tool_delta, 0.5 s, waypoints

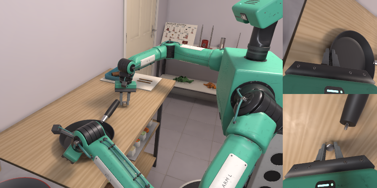R -67 564 1015, -4 100 -5, -99 -4 -15, 26. L -239 558 609, -49 74 46, 36 -30 88, 6. Base. Camera 588, 2 45 89, 100 -5 0

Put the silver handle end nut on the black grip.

R509506480474531491474 L500500500500500500494 B500500500
